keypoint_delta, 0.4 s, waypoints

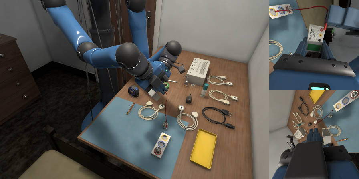R 112 408 495, 59 78 21, -67 62 -41, 4. L 71 454 547, -48 55 -68, -59 -78 -21, 44. Base. Camera 692, 0 64 77, 100 0 0

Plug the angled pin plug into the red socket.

R494505497498503498504498502 L500500500506507502494492498 B500500500
